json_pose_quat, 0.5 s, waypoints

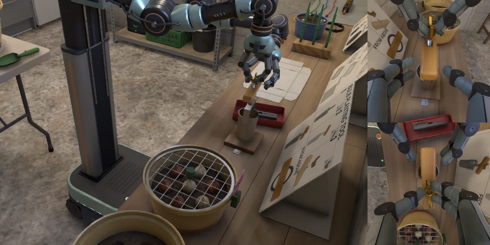R 656 -67 261, 2 3 -100, 99 12 2, 7, tips 0 -15 145, 12 9 146, -12 10 146. L 652 -7 218, 7 -86 -50, -100 -8 0, 46, tips 0 32 145, 12 -31 147, -12 -31 147. Base. Camera 935 -1042 804, -38 71 -59, 87 49 4
{"right": {"position": [0.656, -0.067, 0.261], "rotation": [0.001, -0.662, -0.749, -0.016], "gripper": 0.007, "thumb": [0.000, -0.015, 0.145], "index": [0.012, 0.009, 0.146], "middle": [-0.012, 0.010, 0.146]}, "left": {"position": [0.652, -0.007, 0.218], "rotation": [0.340, 0.635, -0.587, 0.369], "gripper": 0.046, "thumb": [0.000, 0.032, 0.145], "index": [0.012, -0.031, 0.147], "middle": [-0.012, -0.031, 0.147]}, "base": [0.000, 0.000, 0.000]}

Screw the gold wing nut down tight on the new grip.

{"right": {"position": [0.658, -0.064, 0.255], "rotation": [-0.010, -0.616, -0.788, 0.002], "gripper": 0.000, "thumb": [0.000, -0.003, 0.140], "index": [0.012, 0.001, 0.142], "middle": [-0.012, 0.001, 0.143]}, "left": {"position": [0.652, -0.007, 0.217]}, "base": [0.000, -0.001, 0.000]}
